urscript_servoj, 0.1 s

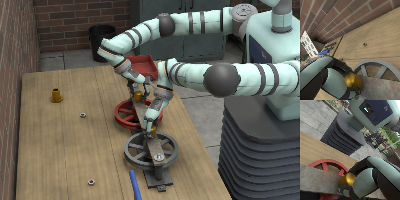R joints 86 38 -65 63 163 -126 -60, 515 -110 115, 0 1 -100, -87 50 0, 23, tips 16 21 104, 16 58 105, 3 56 104. L joints 108 42 -98 104 110 -114 174, 514 112 115, 1 -1 -100, -63 -78 0, 23, tips 11 -20 104, 19 -57 105, 4 -56 104. Torso joints 218. Base. Camera 761 1247 970, -18 -83 -53, -98 21 0
servoj([1.4969, 0.6621, -1.1427, 1.0986, 2.8501, -2.2063, -1.0539]) # right
rq_move(181) # right
set_thumb([0.016, 0.021, 0.104]) # right
set_index([0.016, 0.058, 0.105]) # right
set_middle([0.003, 0.056, 0.104]) # right
servoj([1.8876, 0.7333, -1.7115, 1.8198, 1.9273, -1.9826, 3.0356]) # left
rq_move(181) # left
set_thumb([0.011, -0.020, 0.104]) # left
set_index([0.019, -0.057, 0.105]) # left
set_middle([0.004, -0.056, 0.104]) # left
set_torso([0.218])
set_base([0.000, 0.000, 0.0000])

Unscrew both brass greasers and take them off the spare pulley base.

servoj([1.4993, 0.6653, -1.1471, 1.0996, 2.8487, -2.1986, -1.0414]) # right
rq_move(225) # right
set_thumb([0.016, 0.031, 0.101]) # right
set_index([0.015, 0.051, 0.103]) # right
set_middle([0.003, 0.053, 0.103]) # right
servoj([1.8850, 0.7302, -1.7078, 1.8091, 1.9253, -1.9862, 3.0082]) # left
rq_move(227) # left
set_thumb([0.013, -0.030, 0.102]) # left
set_index([0.018, -0.051, 0.103]) # left
set_middle([0.004, -0.054, 0.103]) # left
set_base([0.000, 0.000, 0.0001])
